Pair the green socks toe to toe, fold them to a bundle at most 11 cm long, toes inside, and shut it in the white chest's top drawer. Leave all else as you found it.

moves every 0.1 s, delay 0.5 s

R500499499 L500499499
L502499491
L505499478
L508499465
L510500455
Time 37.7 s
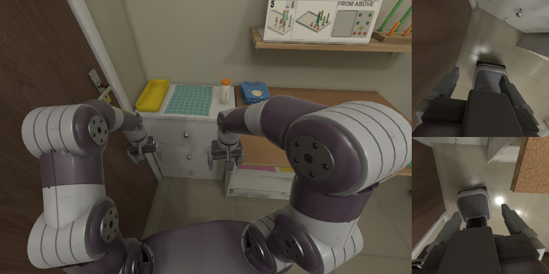C549 R515637328501600499599500514094e534540275 L433656346500600499599500514094e440553294

L511500450
L511500449500500500500
L509499454
L507499463
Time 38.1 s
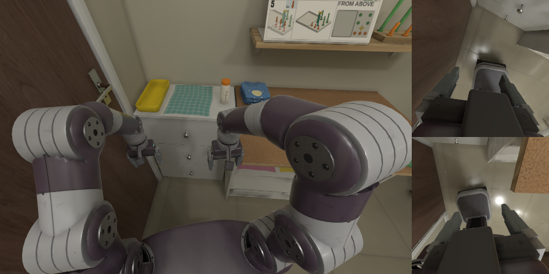C549 R515637328501600499599500514094e534540275 L434656340500600499599500514094e440551291

L505500476
L503500489
hold
hold
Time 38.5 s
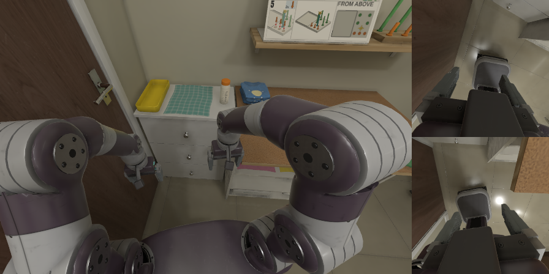C549 R515637328501600499599500514094e534540275 L438656320500600500599500514094e442545277

hold
R500498499 L500498500e499498501
R500494500e500494500 L500493500e500492502
R500488500e500488500 L500487500e500486501
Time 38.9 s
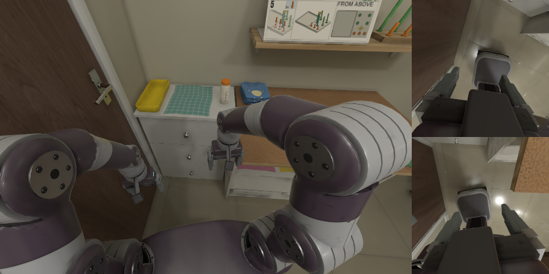C549 R515637328501600499599500514094e534540275 L440656312500600500599500514094e443543268

R501482500e500482500 L500482499e500482501
R501477499e500478499 L500477500e500478499
R500472499e501476497 L500473500e500475496
R500472499e501477497 L500472499e500476496
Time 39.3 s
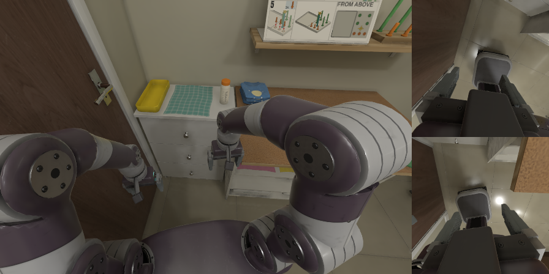C549 R515637328501600499599500514094e534540275 L440656312500600500599500513094e443544269

R500475500e500478499 L500475499e500477498
R500478500e500478501 L500478500e500478501
R500479499e500478501 L500479500e500478501
R500478499e500478500 L500479500e500478501
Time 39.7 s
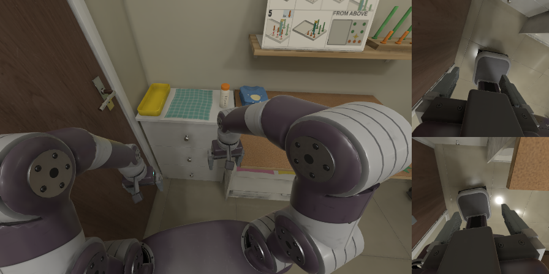C549 R515636328501600499599500514094e534541275 L440655312500600500599500514094e443544268

R500478499e500478500 L501478499e500478500
R500476500e500477500 L501476499e500477499
R500477500e500477500 L500477499e500477500
R500478500e500477500 L500478500e500477500
